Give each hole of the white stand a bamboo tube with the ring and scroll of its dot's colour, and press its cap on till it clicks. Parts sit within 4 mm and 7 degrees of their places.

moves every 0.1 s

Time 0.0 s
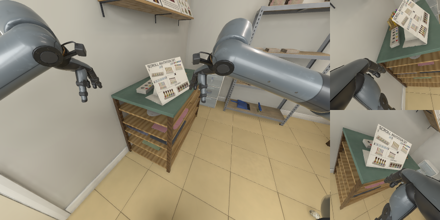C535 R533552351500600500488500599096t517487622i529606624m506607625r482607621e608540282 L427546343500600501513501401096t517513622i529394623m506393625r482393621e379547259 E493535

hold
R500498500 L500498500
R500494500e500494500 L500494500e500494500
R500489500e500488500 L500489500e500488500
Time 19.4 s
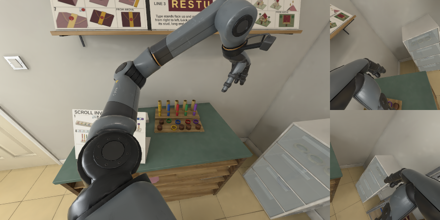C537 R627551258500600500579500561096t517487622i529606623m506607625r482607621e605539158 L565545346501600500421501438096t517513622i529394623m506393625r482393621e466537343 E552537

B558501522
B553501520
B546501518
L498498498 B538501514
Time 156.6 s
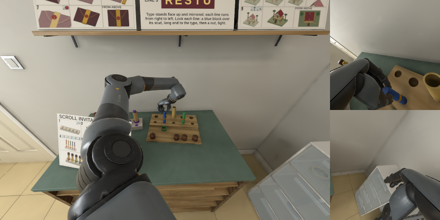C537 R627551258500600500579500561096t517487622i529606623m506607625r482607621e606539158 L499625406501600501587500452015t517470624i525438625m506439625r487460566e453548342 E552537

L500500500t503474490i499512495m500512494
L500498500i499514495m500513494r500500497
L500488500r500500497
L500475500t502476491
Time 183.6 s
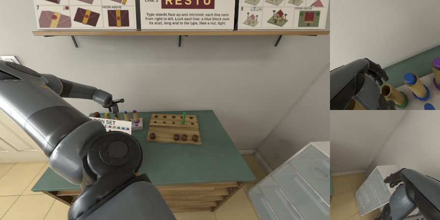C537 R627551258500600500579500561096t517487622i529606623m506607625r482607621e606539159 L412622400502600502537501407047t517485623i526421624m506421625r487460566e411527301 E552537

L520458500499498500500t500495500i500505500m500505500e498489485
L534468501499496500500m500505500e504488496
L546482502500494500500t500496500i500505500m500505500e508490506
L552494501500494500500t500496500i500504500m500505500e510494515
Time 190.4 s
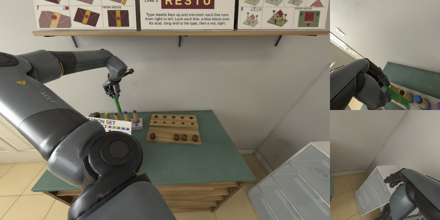C537 R627551258500600500579500561096t517487622i529606623m506607625r482607621e606539158 L419587397499600499587500451012t517466623i525438624m506436624r487458557e413523300 E552537

L473503511
L488511505
L497511501
L500506500
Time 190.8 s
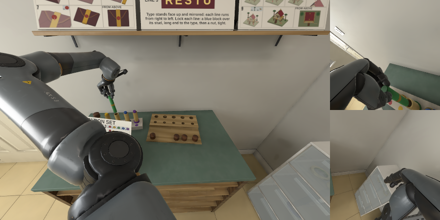C537 R627551258500600500579500561096t517487622i529606623m506607625r482607621e606539158 L411590400499600500588501452012t517466623i525438624m506436624r487458557e414523302 E552537

hold
hold
hold
L502505499501500502500
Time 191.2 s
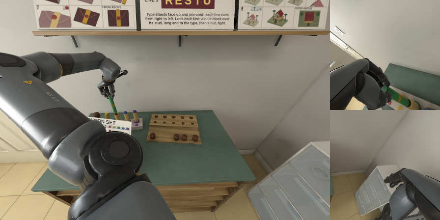C537 R627551258500600500579500561096t517487622i529606623m506607625r482607621e606539158 L411590400498600500588502452012t517466623i525438624m506436624r487458557e414523302 E552537

L504509499502500503500
L503510499t503477491i499512496r500499499
L501510500501500501500
L500511500
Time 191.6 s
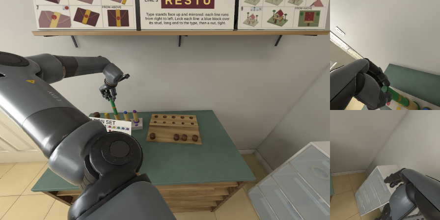C537 R627551258500600500579500561096t517487622i529606623m506607625r482607621e606539159 L412595400496600502587505452012t517466623i525438624m506436624r486457556e414523303 E552537

L500511500
L500506500
hold
hold
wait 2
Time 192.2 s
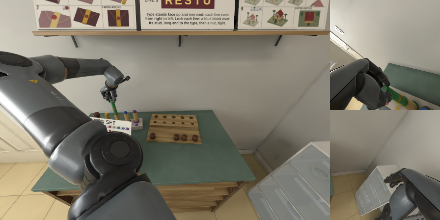C537 R627551258500600500579500561096t517487622i529606623m506607625r482607621e606539159 L412597400496600503587505452012t517466623i525438624m506436624r486457556e414523303 E552537

L500511500
L500523500
L500530500
L499533500
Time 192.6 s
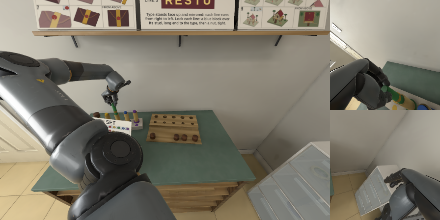C537 R627551258500600500579500561096t517487622i529606623m506607625r482607621e606539159 L412606400496600502587505452012t517466623i525438624m506436624r486457556e416524306 E552537

L499534500e504508513
L500533500t502483494i499509497m500510496e504509513
L500527500t501494498i500503499m500503499
L500519499t500501500i500499500m500499500
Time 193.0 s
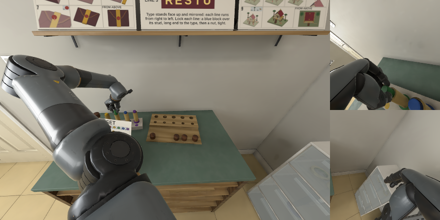C537 R627551258500600500579500561096t517487622i529606623m506607625r482607621e606539158 L412620400496600502587505452013t517467623i525438624m506436624r486457556e418527312 E552537

L500509499t500501500i500499500
Lt500501500i500498500m500498500
Lt500502500i500498500m500498500
Lt500506500i500495500m500495500r500501502
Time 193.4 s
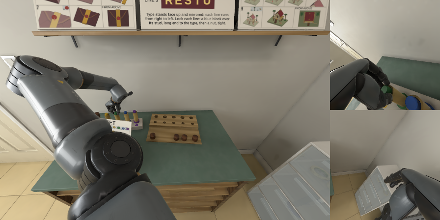C537 R627551258500600500579500561096t517487622i529606623m506607625r482607621e606539158 L412622400496600502587505452018t517469623i525435624m506434624r486457556e418527313 E552537

Lt500506500i500495500m500495500r500501505
Li500497500m500498500r500501505
L500498500r500501505
L500489500r500501505
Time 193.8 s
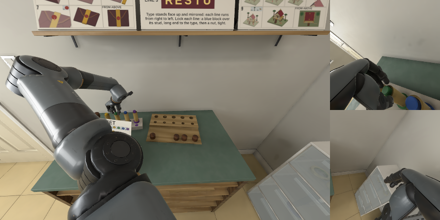C537 R627551258500600500579500561096t517487622i529606623m506607625r482607621e606539158 L412622400496600502587505452028t517475623i526431624m506430624r487458561e418527312 E552537

L503479499t500504500i500497500m500498500r500501505
L515475493500501500500t500509500i501491500m500492500
L527479487499502500500m500492500
L538491483499504499500
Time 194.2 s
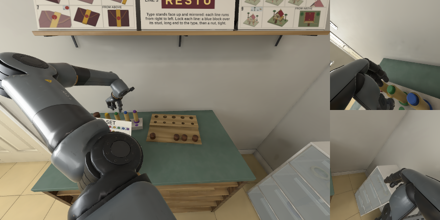C537 R627551258500600500579500561096t517487622i529606623m506607625r482607621e606539159 L418613397496600502587505450041t517482623i526424624m506424624r487459566e416525308 E552537

L544503481499505499500e498500497
L546508480499504499500e499503501
L547509480500504499500
L547509479500505499500
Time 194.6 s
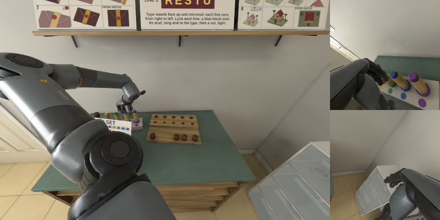C537 R627551258500600500579500561096t517487622i529606623m506607625r482607621e606539158 L438615388497600503583504444045t517484623i526422624m506422624r487459566e416525308 E552537

L546508479499505499500
L546508479499505499500
L546509480499504499500
L545511480499504499500
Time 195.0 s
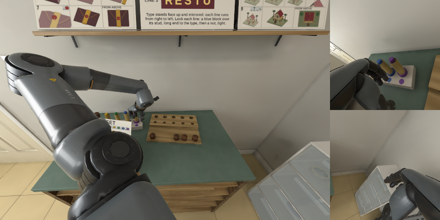C537 R627551258500600500579500561096t517487622i529606623m506607625r482607621e606539159 L459618379499600502579502439045t517484623i526422624m506422624r487459566e419526313 E552537

L543514481499504499500
L536520484499504499500
L528525487499503499500
L519530491500502499500
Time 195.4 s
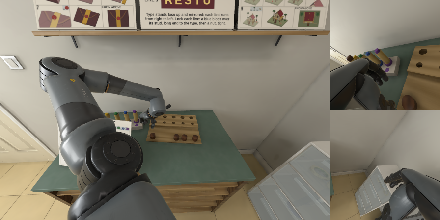C537 R627551258500600500579500561096t517487622i529606623m506607625r482607621e605539159 L475627372500600501575501434045t517484623i526422624m506422624r487459566e426530323 E552537

L511532495
L505527498
L501519499
L500510499
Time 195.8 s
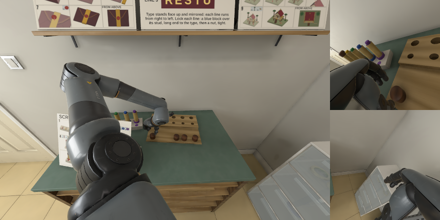C537 R627551258500600500579500561096t517487622i529606623m506607625r482607621e605539158 L478639370501600501575500434045t517484623i526422624m506422624r487459566e431535329 E552537

hold
hold
L499499500
L499501501
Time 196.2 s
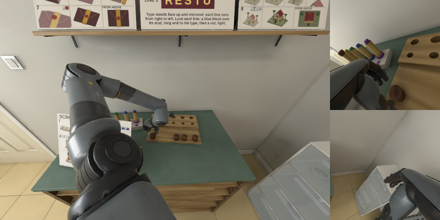C537 R627551258500600500579500561096t517487622i529606623m506607625r482607621e606539158 L478639370501600501575500434045t517484623i526422624m506422624r487459566e432536329 E552537

L500507503
L500513506
L499518505
L499520503
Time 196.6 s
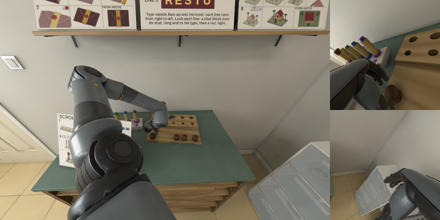C537 R627551258500600500579500561096t517487622i529606623m506607625r482607621e606539158 L478646372501600501575500434045t517484623i526422624m506422624r487459566e434538332 E552537

L500516501
L500512500t500497500i500502500m500502500
L500508500t500491500i499508500m500508500
Lt500499500i500502500m500502500
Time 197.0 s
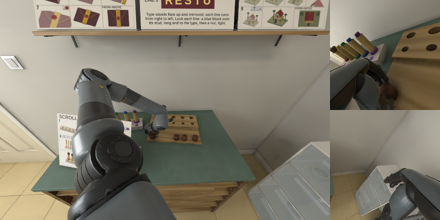C537 R627551258500600500579500561096t517487622i529606623m506607625r482607621e606539158 L478651372501600501575500434036t517479623i526426625m506426624r487459566e436541334 E552537

L500501500t501491499i500504499m500504499r500500499
Lt502480495i499508498m500508497r500500497
Lt503467490i499516497m500515495
Lt503469490i499516497m500515495r500500497
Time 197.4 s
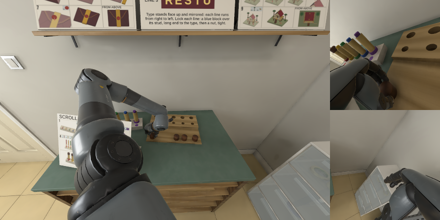C537 R627551258500600500579500561096t517487622i529606623m506607625r482607621e606539158 L478651372501600501575500434031t517475623i526427624m506427624r487459564e436541334 E552537

Lt503470490i499518496m500517495r500500497
hold
L500498500r500500497
L499489500t504469489
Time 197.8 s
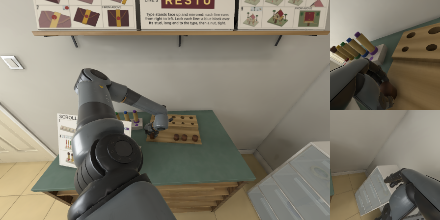C537 R627551258500600500579500561096t517487622i529606623m506607625r482607621e606539158 L478650372501600501575500434031t516475623i526428624m506428624r487459560e436541334 E552537

L496479501r500499497
L485472505499500501500
L473469508498500502500
L463472512497500502500t504470490i499516496m500515495r500499498
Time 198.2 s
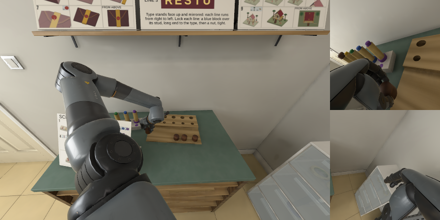C537 R627551258500600500579500561096t517487622i529606623m506607625r482607621e605539159 L469638375499600500575501434031t516475623i526428624m506428624r487458558e429534327 E552537

L459476514496500502500e478485475
L457478515496500503500e480488476
L457479515497500503500t503471490i499515496m500514495
L456479514497500503500t503472490
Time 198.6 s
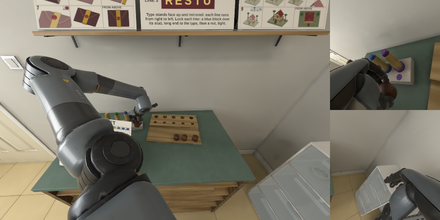C537 R627551258500600500579500561096t517487622i529606623m506607625r482607621e606539158 L450628381494600494575500434031t516475623i526428624m506428624r486458556e421528317 E552537

L457478514497500502500
L457478514497500503500
L457478515498500503500
L457478515498500503500
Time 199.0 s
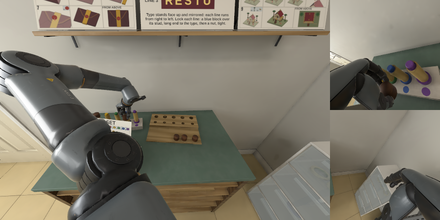C537 R627551258500600500579500561096t517487622i529606623m506607625r482607621e606539158 L431619388491599490575500433031t516475623i526428624m506428624r486458556e417524309 E552537

L457478515497500503500
L457479514497500502500e495500492
L457479514497500502500e495502494
L457479514497500503500
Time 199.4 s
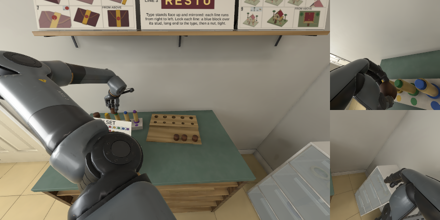C537 R627551258500600500579500561096t517487622i529606623m506607625r482607621e606539158 L412609394487598485575500433031t516475623i526428624m506428624r486458556e415524306 E552537

L458481514498500503500
L464493513498501502500
L471507510498501502500
L483515506
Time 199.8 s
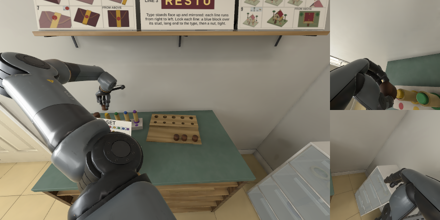C537 R627551258500600500579500561096t517487622i529606623m506607625r482607621e606539158 L397608399484597481574500433031t516475623i526428624m506428624r486458556e416525308 E552537

L494516502
L499511500
L501505499
hold
